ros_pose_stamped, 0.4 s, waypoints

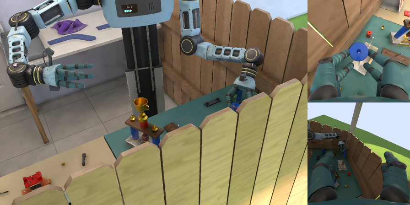R 542 -227 497, 16 98 -7, 93 -13 35, 112, tips 19 -66 131, 19 66 131, -19 66 131, -19 -66 131. L 498 334 216, 54 -46 -70, -65 -76 0, 33, tips 18 25 131, 19 -25 131, -19 -20 130, -19 20 131. Base. Camera 1414 -75 1035, -78 6 -62, 14 99 -8
right_pose: {position: {x: 0.5418, y: -0.2266, z: 0.4970}, orientation: {x: -0.464, y: -0.565, z: -0.590, w: 0.343}}
right_gripper: {position: 0.1117}
right_thumb: {thumb_x: 0.0186, thumb_y: -0.0658, thumb_z: 0.1312}
right_index: {index_x: 0.0186, index_y: 0.0657, index_z: 0.1312}
right_middle: {middle_x: -0.0186, middle_y: 0.0657, middle_z: 0.1312}
right_ring: {ring_x: -0.0186, ring_y: -0.0657, ring_z: 0.1312}
left_pose: {position: {x: 0.4981, y: 0.3336, z: 0.2161}, orientation: {x: 0.866, y: -0.319, z: 0.362, w: 0.133}}
left_gripper: {position: 0.0334}
left_thumb: {thumb_x: 0.0184, thumb_y: 0.0246, thumb_z: 0.1312}
left_index: {index_x: 0.0186, index_y: -0.0250, index_z: 0.1314}
left_middle: {middle_x: -0.0186, middle_y: -0.0195, middle_z: 0.1303}
left_ring: {ring_x: -0.0186, ring_y: 0.0197, ring_z: 0.1306}
base: {forward: 0.0000, left: 0.0000, turn_left: 0.000}

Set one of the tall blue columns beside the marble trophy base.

right_pose: {position: {x: 0.5416, y: -0.2265, z: 0.4971}, orientation: {x: -0.464, y: -0.565, z: -0.590, w: 0.343}}
left_pose: {position: {x: 0.4970, y: 0.3333, z: 0.1959}, orientation: {x: 0.866, y: -0.319, z: 0.362, w: 0.133}}
left_gripper: {position: 0.0174}
left_thumb: {thumb_x: 0.0184, thumb_y: 0.0165, thumb_z: 0.1292}
left_index: {index_x: 0.0176, index_y: -0.0118, index_z: 0.1273}
left_middle: {middle_x: -0.0186, middle_y: -0.0114, middle_z: 0.1278}
left_ring: {ring_x: -0.0186, ring_y: 0.0127, ring_z: 0.1285}
base: {forward: -0.0001, left: 0.0001, turn_left: 0.000}
